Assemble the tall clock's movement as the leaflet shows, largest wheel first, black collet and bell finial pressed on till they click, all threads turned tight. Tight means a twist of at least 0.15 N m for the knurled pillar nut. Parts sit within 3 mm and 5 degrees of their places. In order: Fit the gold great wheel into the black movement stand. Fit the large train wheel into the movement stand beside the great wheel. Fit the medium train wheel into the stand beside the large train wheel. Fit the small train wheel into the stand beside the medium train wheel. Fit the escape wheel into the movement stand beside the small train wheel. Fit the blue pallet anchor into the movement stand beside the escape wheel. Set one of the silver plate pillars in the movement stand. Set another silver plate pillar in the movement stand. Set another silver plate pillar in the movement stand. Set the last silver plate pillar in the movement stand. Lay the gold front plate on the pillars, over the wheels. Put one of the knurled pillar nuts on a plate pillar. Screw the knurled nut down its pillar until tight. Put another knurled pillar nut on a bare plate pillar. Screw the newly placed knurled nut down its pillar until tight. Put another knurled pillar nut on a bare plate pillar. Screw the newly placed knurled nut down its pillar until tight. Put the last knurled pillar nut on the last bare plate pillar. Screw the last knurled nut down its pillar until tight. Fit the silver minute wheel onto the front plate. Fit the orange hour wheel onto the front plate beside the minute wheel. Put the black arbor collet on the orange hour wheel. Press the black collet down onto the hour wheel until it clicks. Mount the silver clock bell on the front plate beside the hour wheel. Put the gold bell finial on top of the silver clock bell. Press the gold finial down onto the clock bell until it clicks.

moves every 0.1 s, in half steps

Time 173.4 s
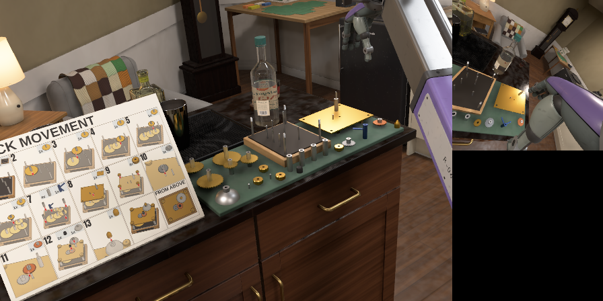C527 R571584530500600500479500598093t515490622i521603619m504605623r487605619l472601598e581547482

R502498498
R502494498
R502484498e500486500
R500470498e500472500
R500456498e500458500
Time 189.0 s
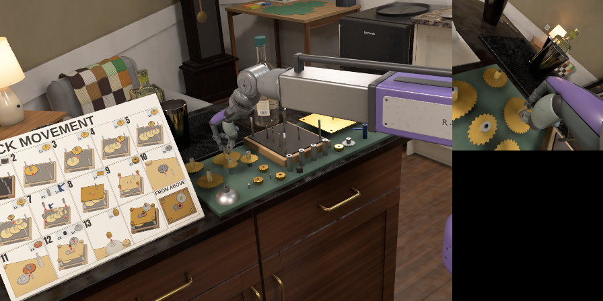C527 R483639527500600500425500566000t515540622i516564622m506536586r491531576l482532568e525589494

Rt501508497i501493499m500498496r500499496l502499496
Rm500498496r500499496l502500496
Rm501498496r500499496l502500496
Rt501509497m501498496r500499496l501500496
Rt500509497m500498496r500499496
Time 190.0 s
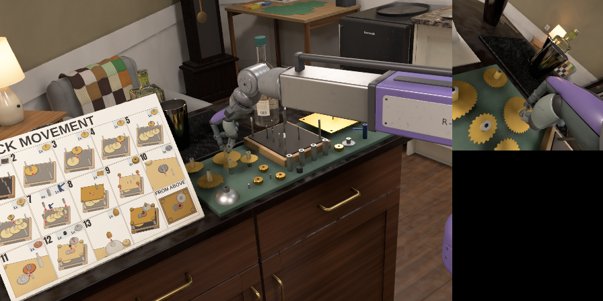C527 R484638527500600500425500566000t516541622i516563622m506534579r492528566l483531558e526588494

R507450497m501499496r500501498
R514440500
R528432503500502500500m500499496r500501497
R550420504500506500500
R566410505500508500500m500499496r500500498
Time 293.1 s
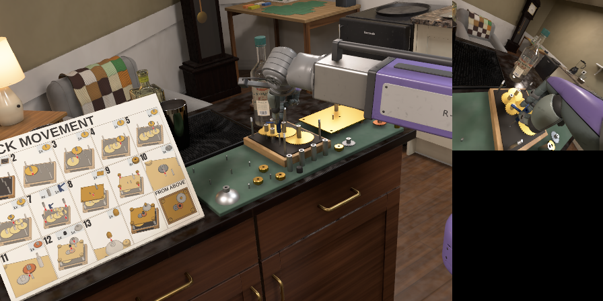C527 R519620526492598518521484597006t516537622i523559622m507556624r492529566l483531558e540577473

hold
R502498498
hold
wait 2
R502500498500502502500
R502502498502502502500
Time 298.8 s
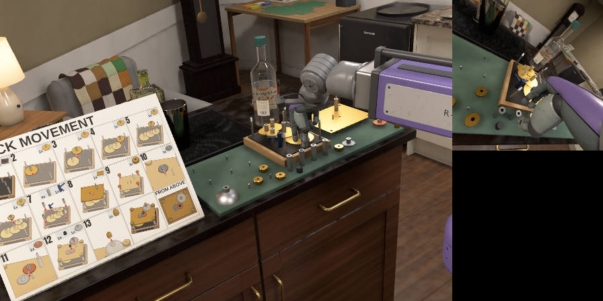C527 R532630509500600500483500598024t515528622i524567623m506568623r491531578l482532569e558581465

hold
R502500500
R502500500
hold
hold
hold
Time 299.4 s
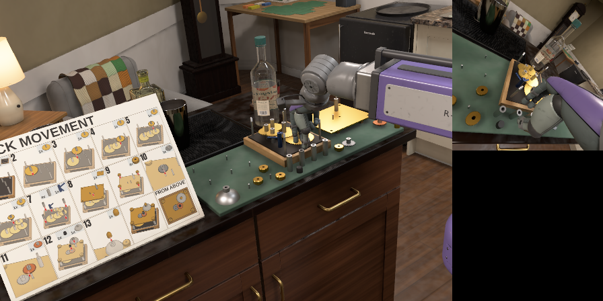C527 R532631509500600500482500598024t515528622i524567623m506568623r491531578l482532569e559582465

R502514498
R500528498500498500500
R500532500
R500526500
R502516500502500500500
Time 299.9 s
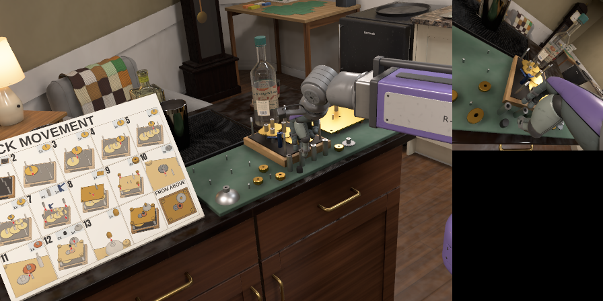C527 R531637509500600500481500598024t515528622i524567623m506568623r491531578l482532569e558586465

R502510498
hold
hold
hold
R502500500
hold
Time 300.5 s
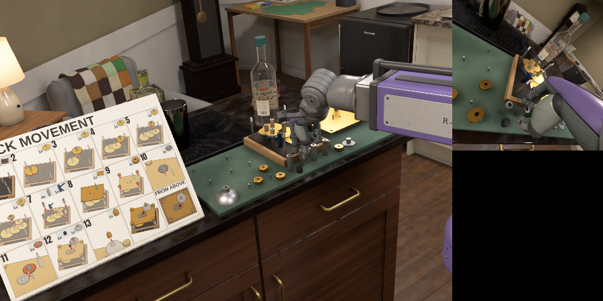C527 R531638509500600500481500598024t515528622i524567623m506568623r491531578l482532569e558588465

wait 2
Rt500505500i500496500m500496500
Rt500506500i500494500m500495500
Rt500506500i500494499m500495500
Rt500505500i500495499m500495500
Rt500505500m500495500
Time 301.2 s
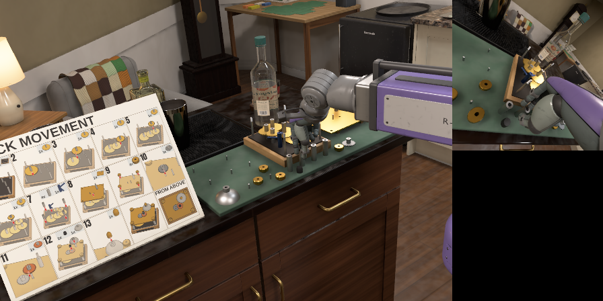C527 R531638509500600500481500598011t515535622i524560622m506562623r491531578l482532569e558588465

Rt500505500m500495500
Rm500495500
Rt500500499m500500499
hold
hold
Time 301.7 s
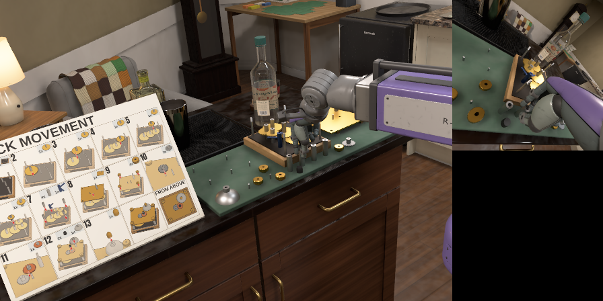C527 R531638509500600500481500598008t515536622i524559622m506559623r491531578l482532569e558588465

Rt500506498i499502500m500496499
Rt501509497i499501500m500495499r501499496l501499498
Rt501507498l501499496
Rt500505499i500499500r500499496
Rr500499496l501500497
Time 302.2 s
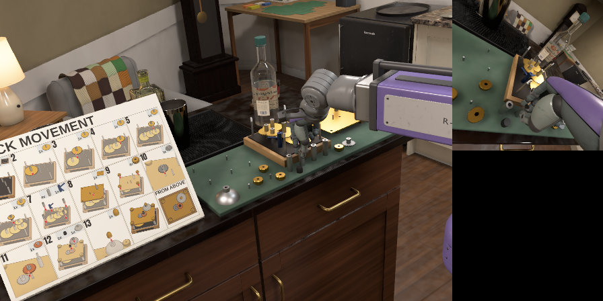C527 R531638509500600500481500598006t516538622i523561622m506558623r492530575l482531566e558588465

Rr500499496l501500497
Rr500499496
R502498498t499506498r500499496l501500498
R503496494m500495498
R503490492i499498500r500500497
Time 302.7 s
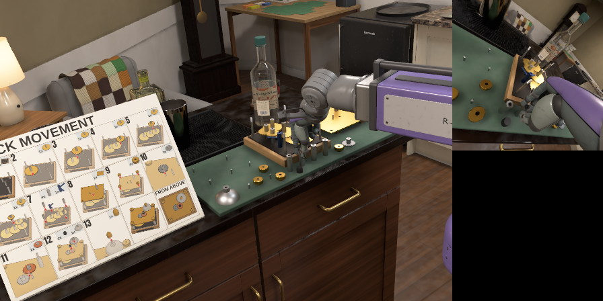C527 R532638508500600500482500598006t515538622i524561622m506558623r492529570l483531562e559588464

R503476494r500500497
R502460498l501500500
R502448498r500500497l501500499
R502438500
R497422506
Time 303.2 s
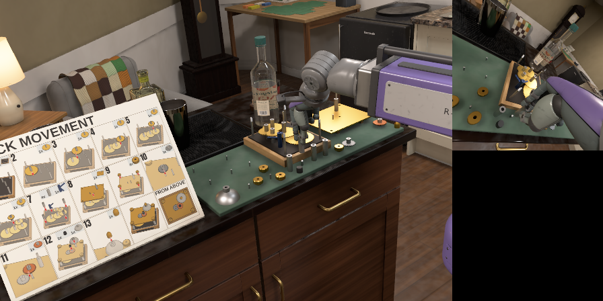C527 R532626508500600500481500598006t515538622i523560622m506558623r492529568l483531560e559580464

R489414518r499500497
R466430545500496500500t499507498
R446460572500494500500
R435484589500494500500
R432494592500496502500
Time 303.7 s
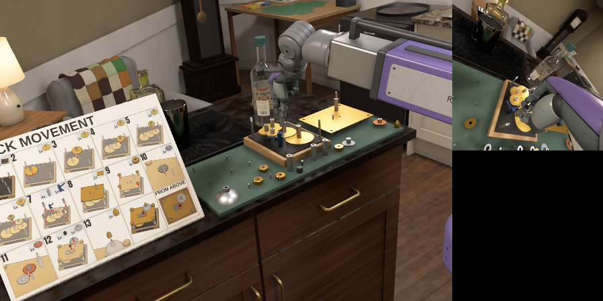C527 R520614523501600500478500598006t515538622i523560622m506558623r492529567l483531559e549568477

R432498590500496502500
R433500588500494502500
R443500578
R453500565502496500500
R468502545
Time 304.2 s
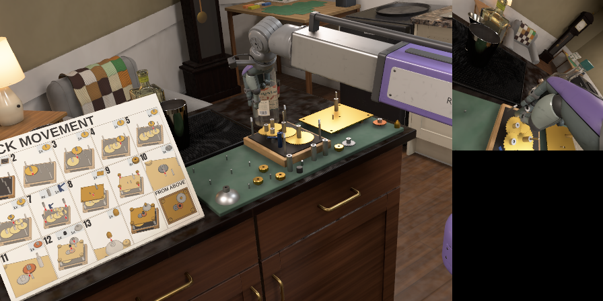C527 R505615543501600499474501597006t515538622i523560622m506558623r492529567l483531559e533567498

R481502527502498502500
R492500513
R497500506
R500500502
hold
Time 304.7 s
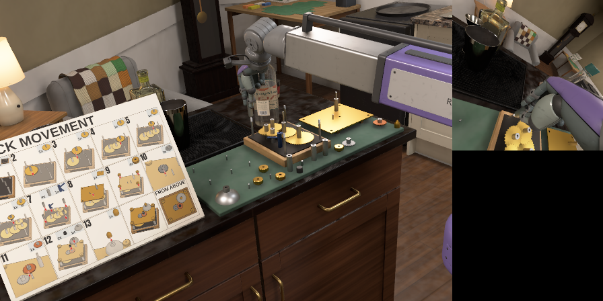C527 R502615546500600500474500597006t515538622i523560622m506558623r492529567l483531559e531568502

hold
R502498498
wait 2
R504498499504500503500
R504500499505500505500
R504506499
R504512499
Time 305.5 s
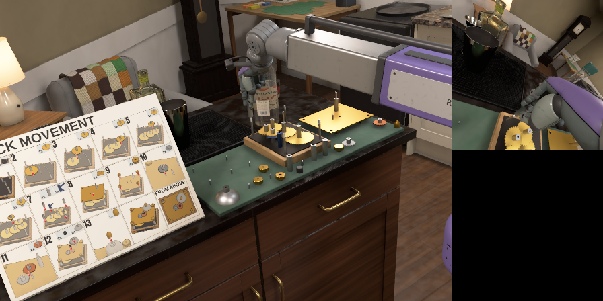C527 R502616546498600502474498596006t515538622i523560622m506558623r492529567l483531559e532570501

R502510498502500500500m499494497l501500500
R502506498
R502502498
hold
hold
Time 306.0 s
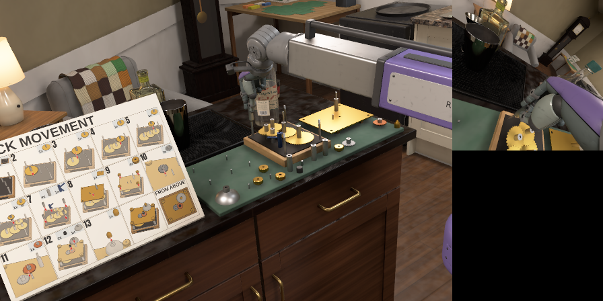C527 R503619546498600503474497596006t515538622i523560622m505557622r492529566l483531559e532572500

R502498498
hold
hold
hold
R502514498t499507497i500499500m500496499r500501498
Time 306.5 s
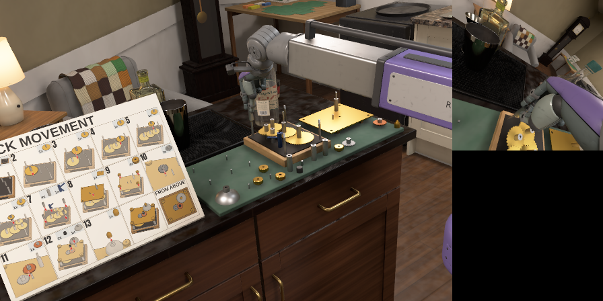C527 R503619546498600503474497596006t515538622i523560622m505557622r492529566l483531559e532572500

R502532498
R502544500
R504546501
R504542499
R503536496t499506498m500494498
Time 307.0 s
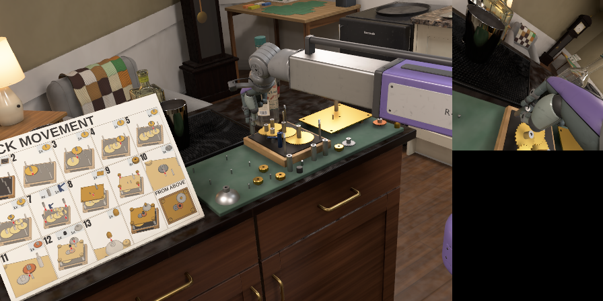C527 R503630546498600503474497596006t514539622i523561622m506558623r492529566l483531559e532581500

R502520498
hold
hold
hold
Rt499503499m500497499r500500499l500500501
R502496498t500501500i500499500m500500499r500499500l499500500
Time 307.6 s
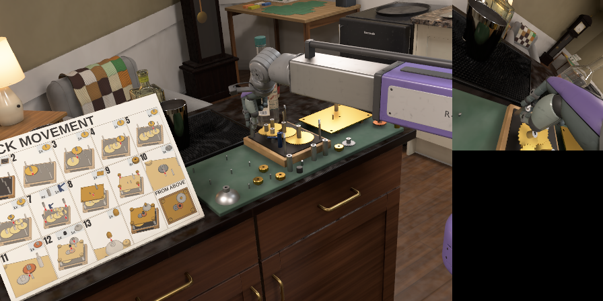C527 R503632546498600503474497596006t514538622i523561622m506558623r492529566l483531559e532583500

Rt500499500i500501500m500501500r499500500l501500500
Rr500501500l501500500
Rt500499499i500502500m500501500r500501500
Rt500499500m500501500
Rt500495500i500505500m500505500l500500501
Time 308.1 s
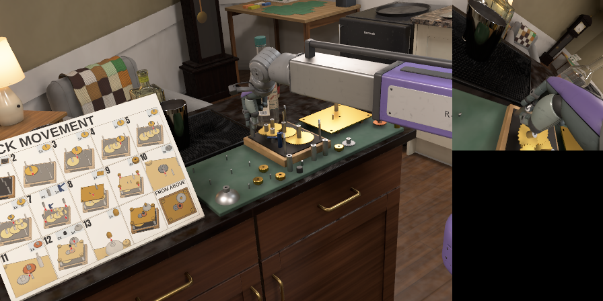C527 R503632546498600503474497596010t514536622i523563623m506560623r492530567l483531559e532583500

Rt500492500i500507500m500508500r500500505l500500506
Ri500505500r499501507l500500505
Rm501503499r499501507l500500506
Ri500499500r499500505l500500505
Rt501499500i500498500r500501503l500500504
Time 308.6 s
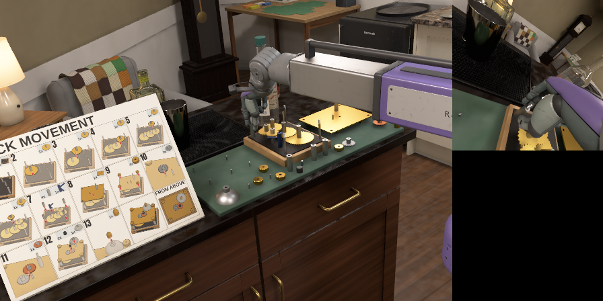C527 R503632546498600503474497596023t514529622i523567623m506567623r491531576l482530567e532583500

Rr500501503l500501502
Rl500501502
Rl500502503
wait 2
R502478498
R502458498500502500500
R506434491500504500500
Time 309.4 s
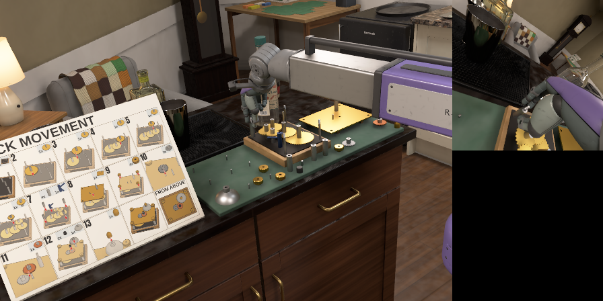C527 R503628546498600503474497597023t515528622i523566623m507567623r491532579l482532570e532580500

R509426481500508500500t500499500i500501500m500501500
R515442472500518500500
R518466464498528500500
R521484457498534500500
R525490449498538498500
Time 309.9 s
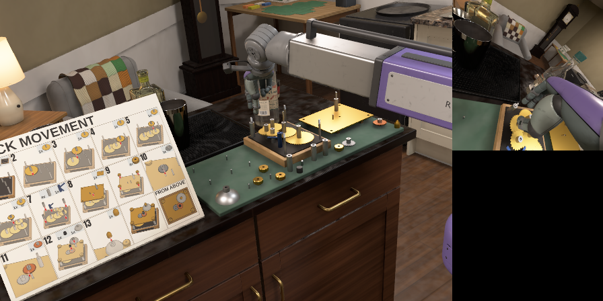C527 R506617539498600502492498600025t515527622i523567623m507568623r491532579l482532570e531570493

R527496446500538498500
R528498442498540498500
R530498442498540500500
R530498442498538500500
R530500442498538498500
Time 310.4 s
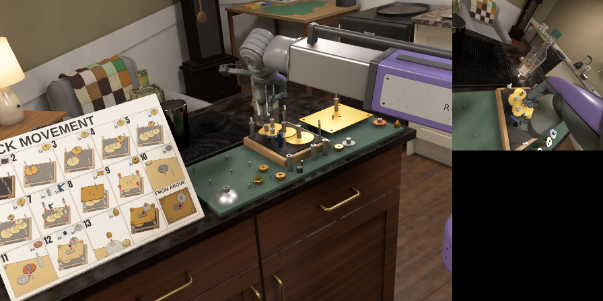C527 R513616525499600502525498597025t515527622i523567623m507568623r491532579l482532570e529569480

R528500442498538498500
R530500442498540498500
R528500442498540500500
R527504448496540499500
R524512453496538499500
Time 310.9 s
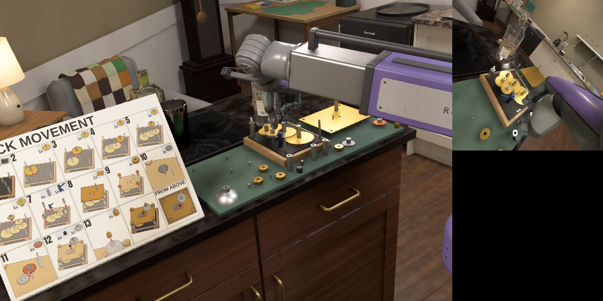C527 R519616511500600501556499583025t515527622i523567623m507568623r491532579l482532570e527570470

R521524459498532500500
R518536464498524500500
R514546476498514498500
R508550487498508500500
R505542495498504500500
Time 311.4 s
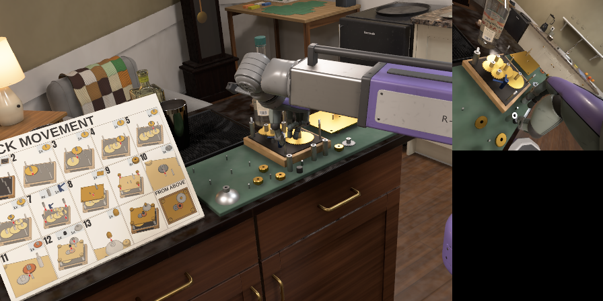C527 R523626503500600501571499571025t515527622i523567623m507568623r491532579l482532570e527578467

R502528498
R502514498
R502506498
R502502498
hold
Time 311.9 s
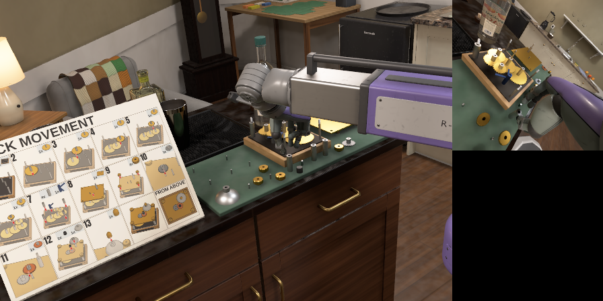C527 R523630503500600500571500570025t515527622i523567623m507568623r491532579l482532570e527581467

R502500500
hold
R502498500500502500500
hold
hold
hold
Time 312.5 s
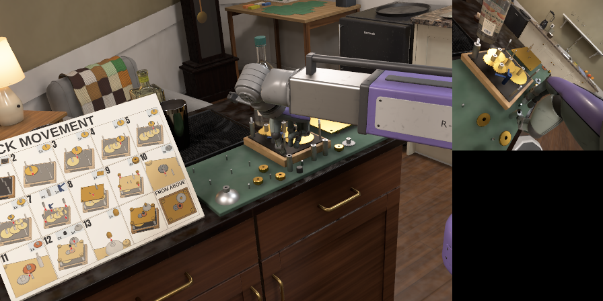C527 R523630503500600500572500570025t515527622i523567623m507568623r491532579l482532570e526581467

R500516500
R498530500
R500534500500498500500
R502526500
R502516500
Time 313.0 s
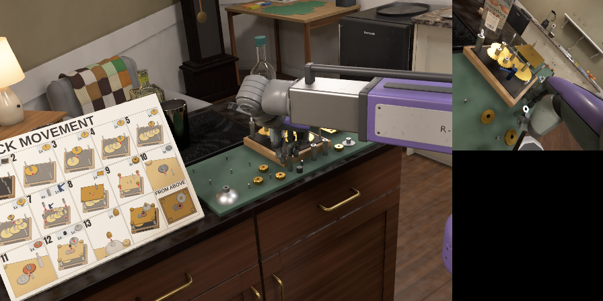C527 R522637503501600500571500570025t515527622i523567623m507568623r491532579l482532570e526586467

R502510498
hold
R502502500
hold
hold
R502498498
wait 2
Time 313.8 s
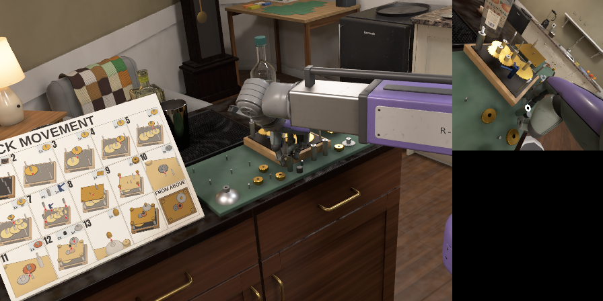C527 R522638503500600500571500570025t515527622i523567623m507568623r491532579l482532570e526588467

hold
Rt500504500i500497500m500497500
Rt500505500i500496500m500496500
Rt500505500i500495500m500496500
Rt500505500i500495499m500496500
Rt500504500i500496499m500496500
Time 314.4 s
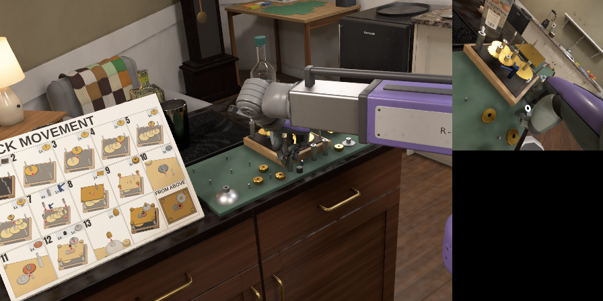C527 R522638503500600500571500570013t515534622i523561622m507562623r491532579l482532570e526588467

Rt500504500i500497499m500496500
Rt500504500i500499500m500496500
Rt500504500m500495500
Rt500499500m500501500
hold
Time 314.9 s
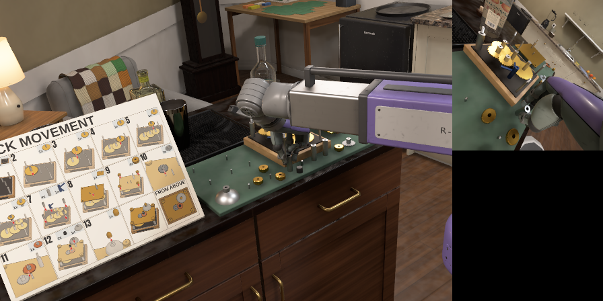C527 R522638503500600500571500570009t515536623i523560622m507560623r491532579l482532570e526588467

Ri500499500
hold
Ri500498500
Ri500496499
Ri500496499
Ri500496499
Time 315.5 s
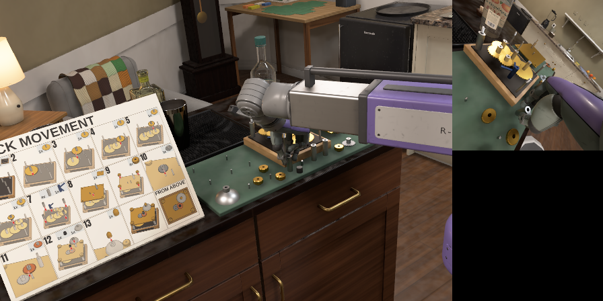C527 R522638503500600500571500570009t515535622i524557622m507561623r491532579l482532570e526588467

Rt500505498i499500500m500498499r500499498
Rt500506498r500499496l501499498
Ri500499500m500497499l501499496
Rr500499496
Ri500497499r500499496l501500497
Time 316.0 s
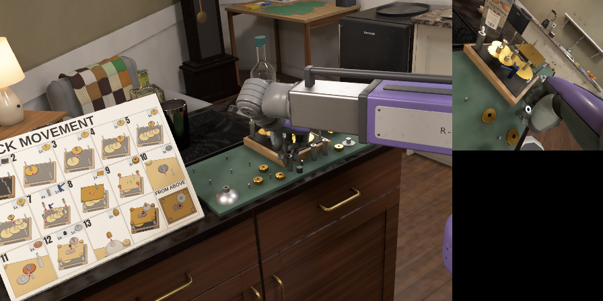C527 R522638503500600500571500570007t515537622i524557622m507560623r491531575l482531566e526588467

Rr500499496l501500497
Rr500499496
Rr500499496
R502494502r500500497
R501490504
